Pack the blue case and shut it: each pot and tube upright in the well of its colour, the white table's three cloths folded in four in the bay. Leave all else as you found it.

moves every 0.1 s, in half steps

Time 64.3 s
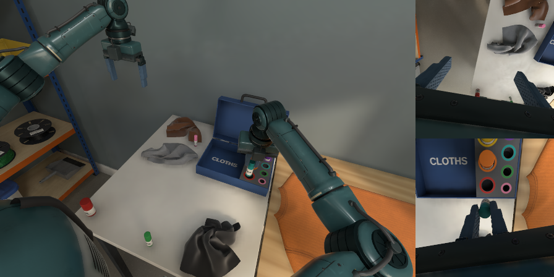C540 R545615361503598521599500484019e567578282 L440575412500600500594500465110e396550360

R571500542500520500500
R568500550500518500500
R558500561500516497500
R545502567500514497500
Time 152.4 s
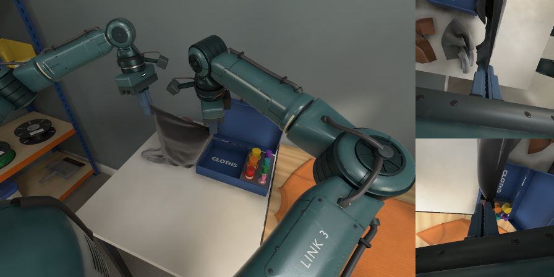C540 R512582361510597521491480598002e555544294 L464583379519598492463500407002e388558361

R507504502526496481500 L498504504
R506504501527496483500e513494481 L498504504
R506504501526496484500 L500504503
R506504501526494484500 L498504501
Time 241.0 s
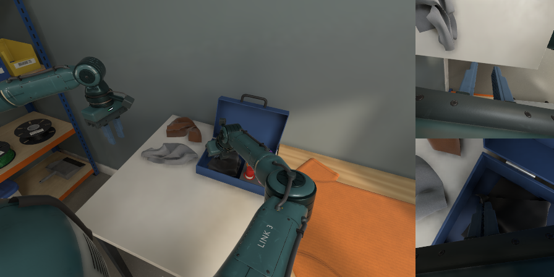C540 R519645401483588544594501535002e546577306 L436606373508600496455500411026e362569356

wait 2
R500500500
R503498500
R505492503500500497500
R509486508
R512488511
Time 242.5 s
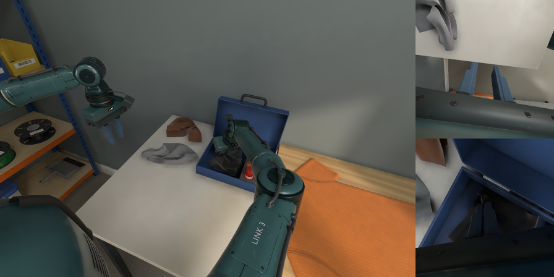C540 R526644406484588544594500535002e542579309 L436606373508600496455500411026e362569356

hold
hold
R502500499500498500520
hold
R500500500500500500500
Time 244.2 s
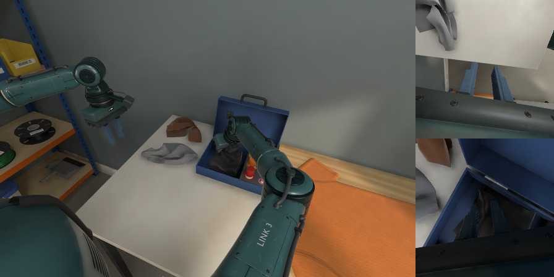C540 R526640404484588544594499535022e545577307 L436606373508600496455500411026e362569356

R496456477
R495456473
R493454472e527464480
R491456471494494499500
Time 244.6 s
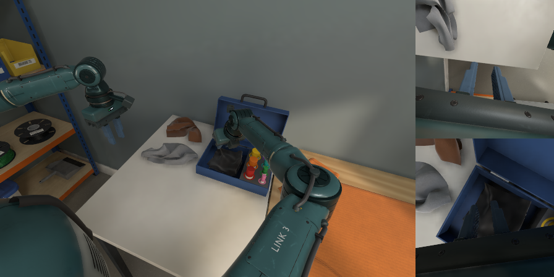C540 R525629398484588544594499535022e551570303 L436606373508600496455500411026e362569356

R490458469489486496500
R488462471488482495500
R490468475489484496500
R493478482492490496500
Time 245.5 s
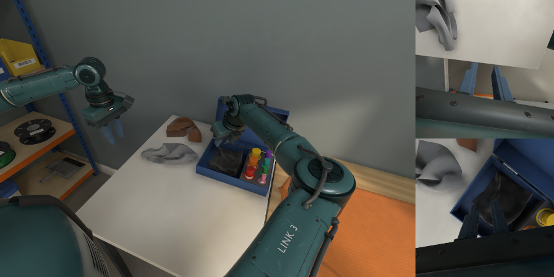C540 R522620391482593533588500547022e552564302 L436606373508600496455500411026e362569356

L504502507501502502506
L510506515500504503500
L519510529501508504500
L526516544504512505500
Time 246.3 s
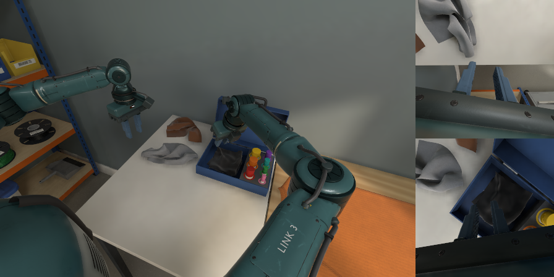C540 R522620391482593533588500547022e552564302 L445611387502600498443500418032e378570361

L541522565508520506500
L541524565508520506500
L538530562506520508500
L537538557506518508500
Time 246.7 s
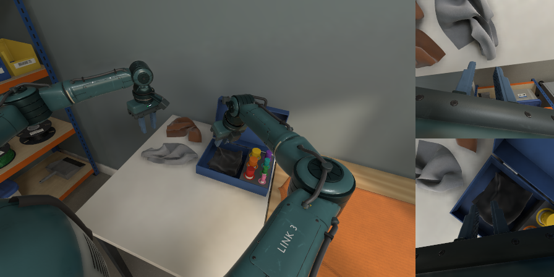C540 R522620391482593533588500547022e552564302 L454617403496600503430499428032e393570362

L537548550508518506500
L535556542508516504500
L528558534508514504500
L522554526507512505500
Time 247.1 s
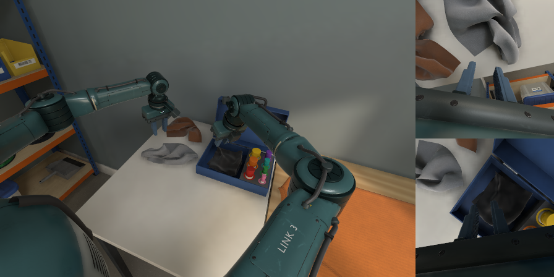C540 R522620391482593533588500547022e552564302 L461627411493599507423499436032e407574361

L517538517505508503500
L510524509503504500500
hold
L500504503
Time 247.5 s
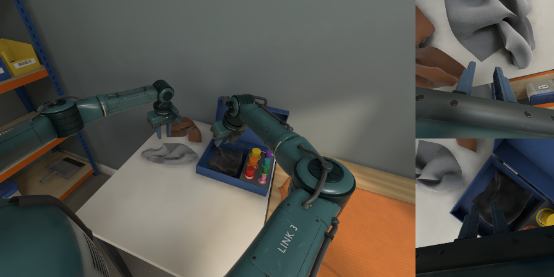C540 R522620391482593533588500547022e552564302 L464634415491599511420499440032e412576359

L501500502
hold
hold
L500504500
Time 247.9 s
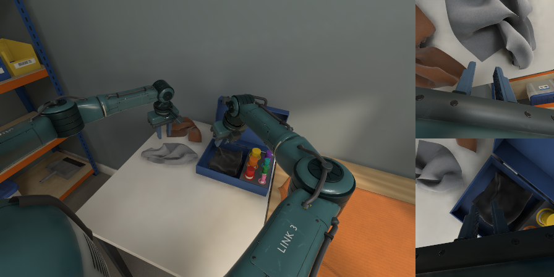C540 R522620391482593533588500547022e552564302 L464634415491599511420500440032e413576359

L503510500
L504520502
L505528503500502500500
L506534501
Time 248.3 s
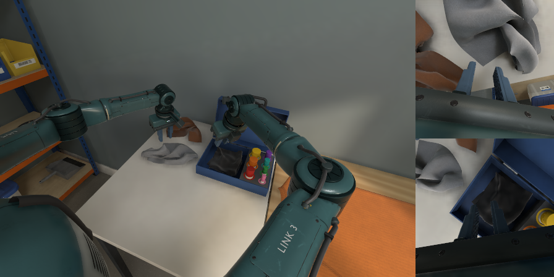C540 R522620391482593533588500547022e552564302 L465639415492599511419500441032e414578359

L506538501
L506536501502500499500
L503532500
L501522502
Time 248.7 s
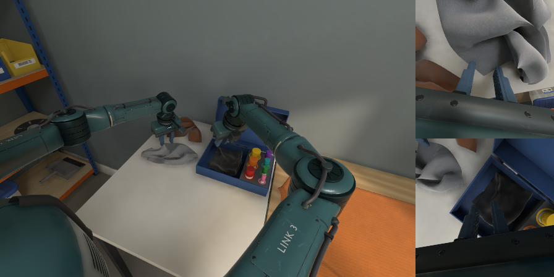C540 R522620391482593533588500547022e552564302 L466645415492599511419500441032e417581357

L502514499
L502506499
hold
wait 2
L500502500
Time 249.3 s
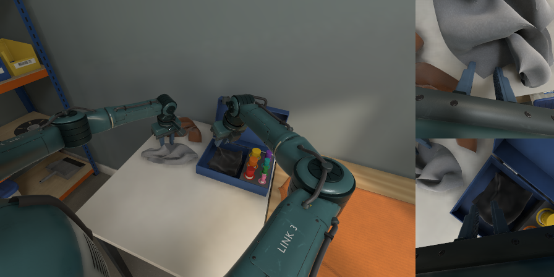C540 R522620391482593533588500547022e552564302 L466647415492599511419500441032e417582357

L500504500
L500506500
L500506500
L500506500
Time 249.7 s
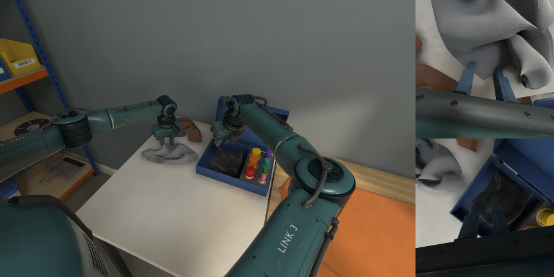C540 R522620391482593533588500547022e552564302 L466648415492599511419500441032e417583357

L500506500
L500508500
hold
hold
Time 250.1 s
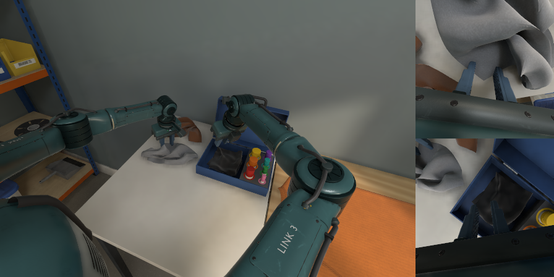C540 R522620391482593533588500547022e552564302 L466648415492599512419500441032e418583357

L500508500500500500493
L500506500
hold
L498506501500500500493
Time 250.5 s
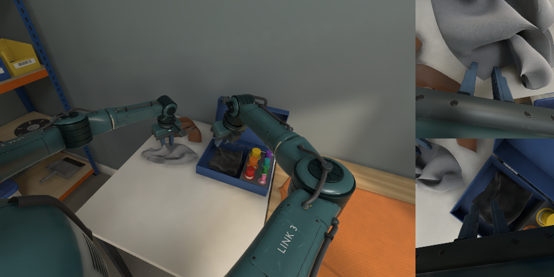C540 R522620391482593533588500547022e552564302 L466648415492599512419500441025e418583357

hold
L500508500500500500493
hold
L500506500500500500496
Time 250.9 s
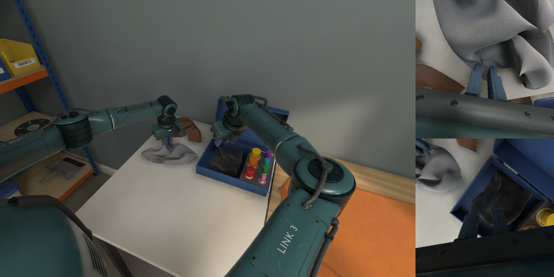C540 R522620391482593533588500547022e552564302 L466648415492599512419500441012e418583356

hold
L497506500500500500497
hold
L500508500
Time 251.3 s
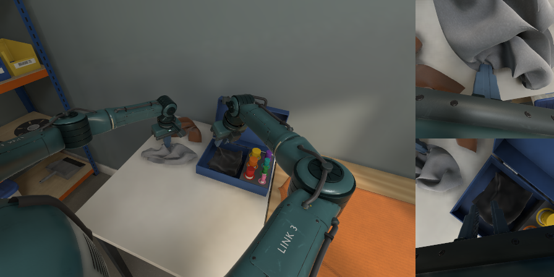C540 R522620391482593533588500547022e552564302 L466648415492599512419501441000e417583357

hold
hold
hold
L497506500
hold
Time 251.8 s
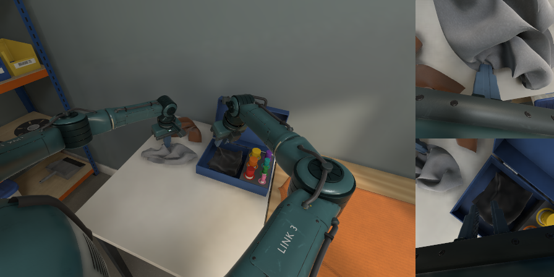C540 R522620391482593533588500547022e552564302 L466648415492599512419501441000e417583357

hold
hold
L498508501
hold
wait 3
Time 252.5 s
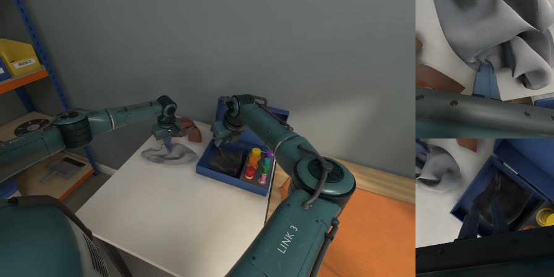C540 R522620391482593533588500547022e552564302 L466648415492599512419501441000e418583357

L497506500
hold
hold
hold
L498508501
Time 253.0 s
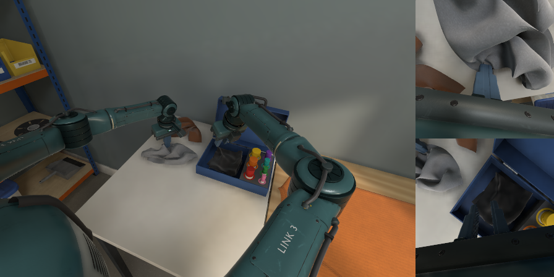C540 R522620391482593533588500547022e552564302 L466648415492599512419501441000e417583357

hold
hold
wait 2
L497506500
hold
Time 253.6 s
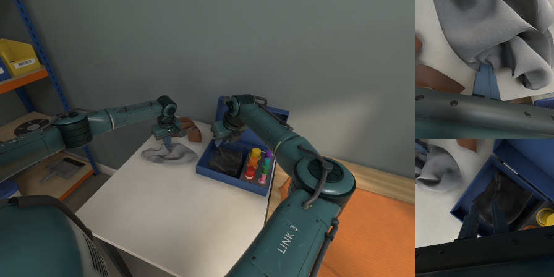C540 R522620391482593533588500547022e552564302 L466648415492599512419501441000e418583357

hold
L498508501
hold
hold
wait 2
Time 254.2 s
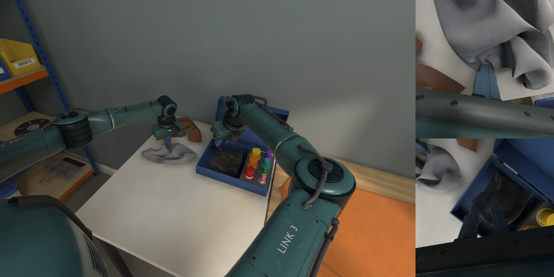C540 R522620391482593533588500547022e552564302 L466648415492599512419501441000e418583357

L497506500
hold
hold
L498508501
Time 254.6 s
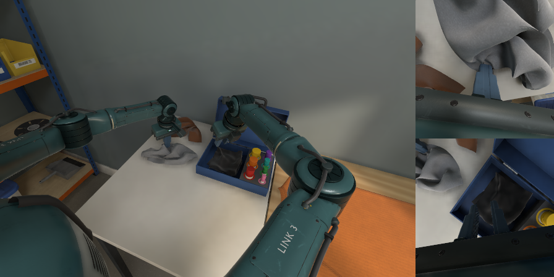C540 R522620391482593533588500547022e552564302 L466648415492599512419501441000e417583357

hold
hold
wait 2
L497506500
hold
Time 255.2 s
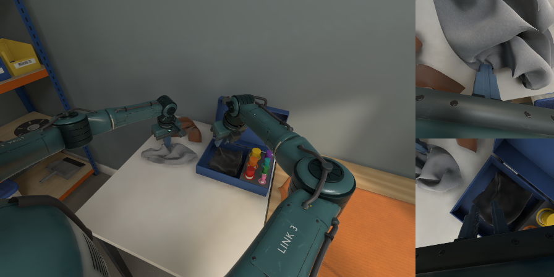C540 R522620391482593533588500547022e552564302 L466648415492599512419501441000e418583357

hold
hold
L498508501
hold
hold
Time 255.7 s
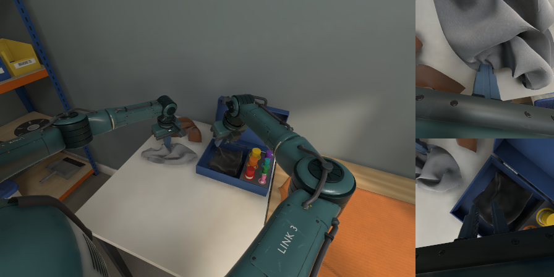C540 R522620391482593533588500547022e552564302 L466648415492599512419501441000e418583357

L497504500
L499500498
L499490498
L499478498500498500500
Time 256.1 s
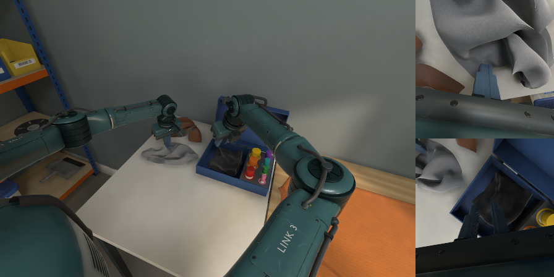C540 R522620391482593533588500547022e552564302 L466648415492599511419500441000e417583357

L498470501
L497468500
L499470498
L499474498498500501500
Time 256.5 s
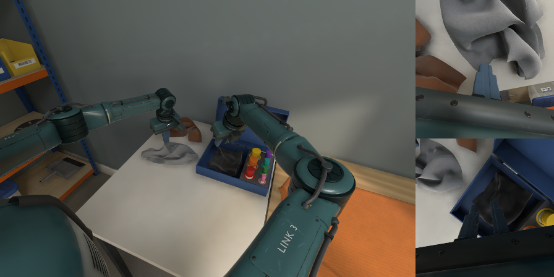C540 R522620391482593533588500547022e552564302 L465641415492599512420500441000e415580358

L500482497
L502490499
L500496500
hold
hold
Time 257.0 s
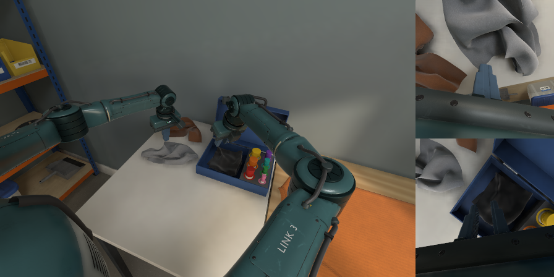C540 R522620391482593533588500547022e552564302 L465638415491599511420500441000e415579358

L501500502500500500540
L504502502501502502540
L507502502503506500540
L507504505504508502538
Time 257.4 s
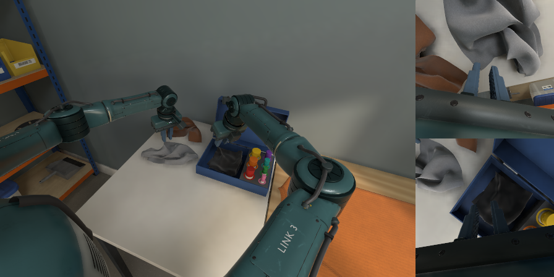C540 R522620391482593533588500547022e552564302 L466639415491599512418500443022e416579358

L506508508504510502500
L511510507504510502500
L509512505501506502500
L508514501
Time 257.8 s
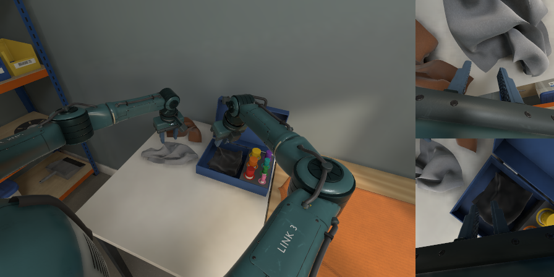C540 R522620391482593533588500547022e552564302 L468641416491598515415500448047e419579357

L504514499
L504512499
L501508502
L500504500
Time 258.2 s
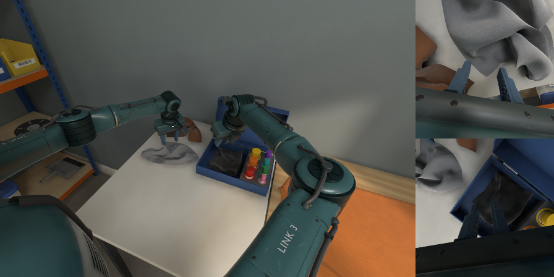C540 R522620391482593533588500547022e552564302 L469643416491598515415500448047e421580356

L500502500
hold
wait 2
L502506499
L502514499
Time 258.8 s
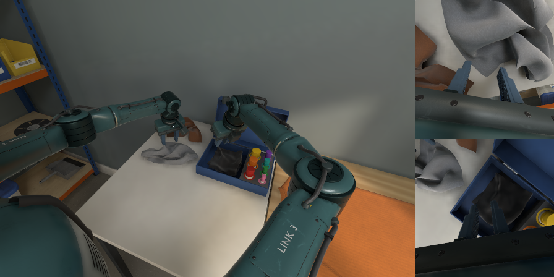C540 R522620391482593533588500547022e552564302 L469644416491598515415500448047e421581356

L502518499
L501516502
L501510502
hold
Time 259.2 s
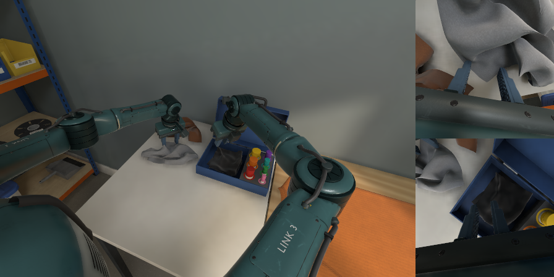C540 R522620391482593533588500547022e552564302 L469647416491598515415500448047e423582355

hold
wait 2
L500504500
L500508500
L500510500
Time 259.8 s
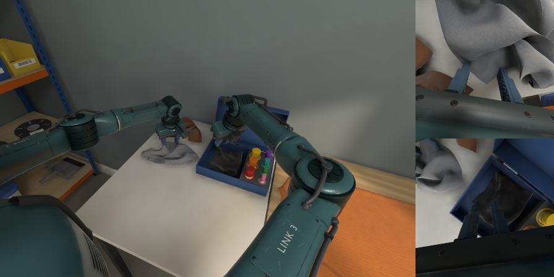C540 R522620391482593533588500547022e552564302 L469648416491598515415500448047e423583355

L500508500
L500508500
L500510500
hold
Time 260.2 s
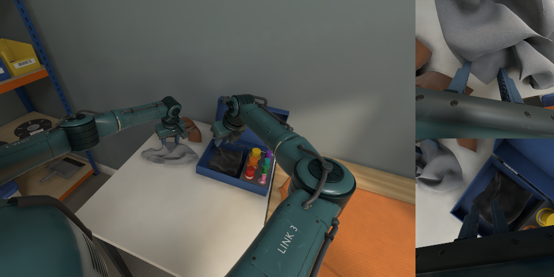C540 R522620391482593533588500547022e552564302 L469648416491598515415500448047e423583354

hold
hold
L499510498500500500493
hold
L499508498500500500493
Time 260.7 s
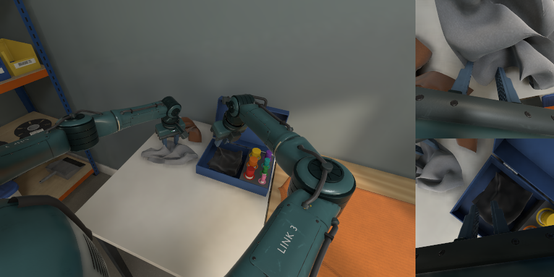C540 R522620391482593533588500547022e552564302 L469648416491598515415500448035e423583355

L500510500
L500510500500500500493
hold
L500508500500500500493
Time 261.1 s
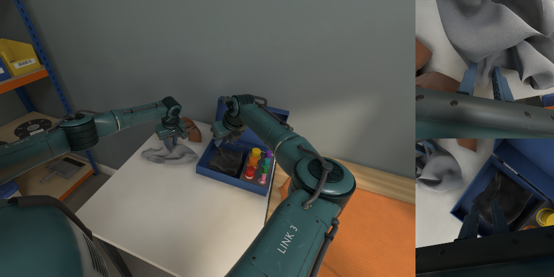C540 R522620391482593533588500547022e552564302 L469648416491598515415500448023e423583355

hold
L500510500499500498493
hold
L497508500498500501495
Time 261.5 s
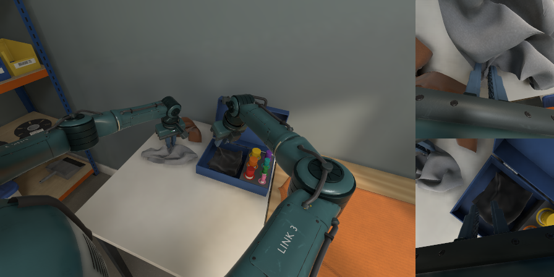C540 R522620391482593533588500547022e552564302 L469648416492598515415501448009e423583355

hold
L500510500500500500497
hold
hold
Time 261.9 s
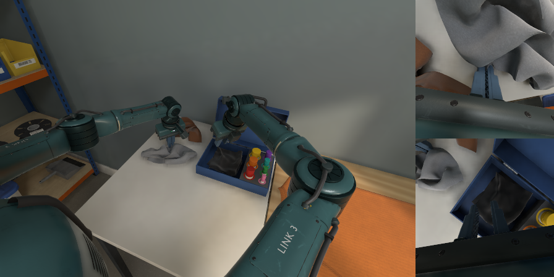C540 R522620391482593533588500547022e552564302 L469648416491598515415501448002e423583355

hold
L499510498500500500497
hold
hold
